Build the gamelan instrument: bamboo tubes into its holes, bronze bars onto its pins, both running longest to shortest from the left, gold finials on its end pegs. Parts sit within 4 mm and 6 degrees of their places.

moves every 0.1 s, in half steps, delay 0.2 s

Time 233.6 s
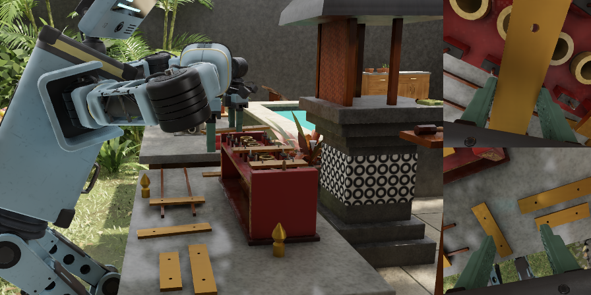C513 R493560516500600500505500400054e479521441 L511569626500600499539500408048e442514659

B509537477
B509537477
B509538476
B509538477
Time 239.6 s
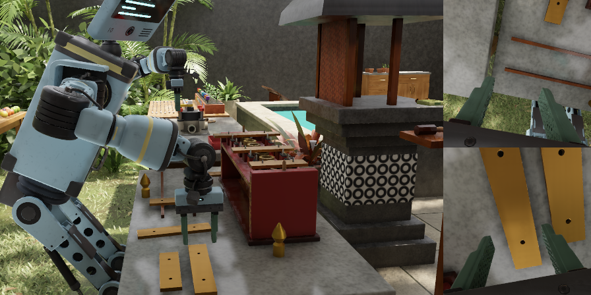C513 R486614491500600500401500486058e416531473 L453561703500600500514500401054e403518761

hold
hold
R501500502
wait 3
R501508494
R501518484
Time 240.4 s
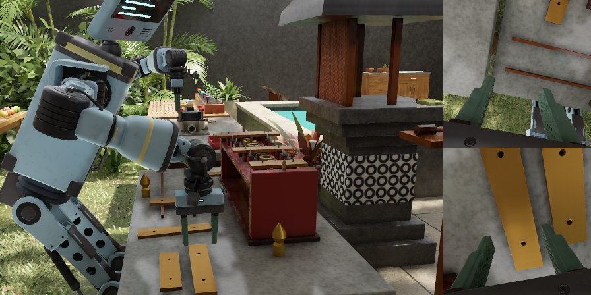C513 R487614491500600500401500486058e416531473 L453561703500600500514500401054e403518761

R502530474
R504540468
R503544473
R500540486
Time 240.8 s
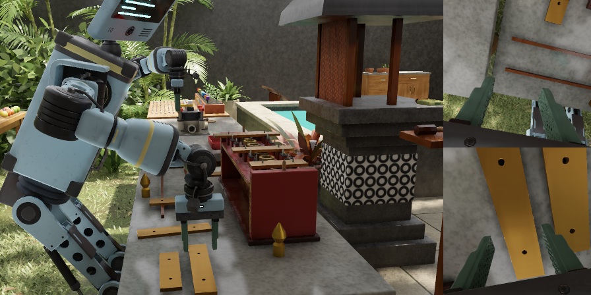C513 R487618488500600500401500486058e417532473 L453561703500600500514500401054e403518761

R499528496
R499520498
R500510500
R500504500
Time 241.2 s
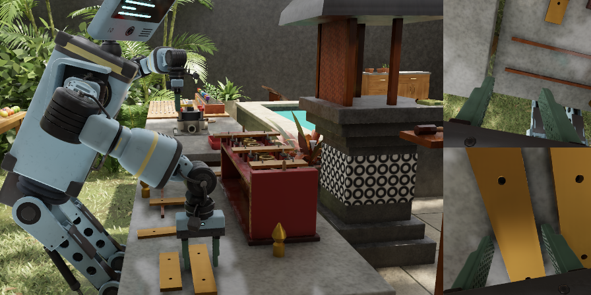C513 R487626484500600500401500486058e420533473 L453561703500600500514500401054e403518761

R500502500500500500460
R500502500500500500460
R503502501500500500460
R500502500500500500490
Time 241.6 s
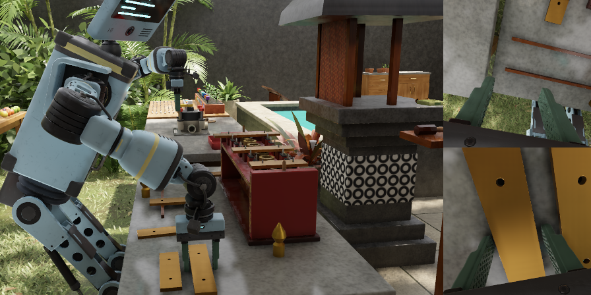C513 R487628484500600500401500486051e421533473 L453561703500600500514500401054e403518761

R501498502500500500490
R502486503500498500490
R503468508
R507438524500492500500
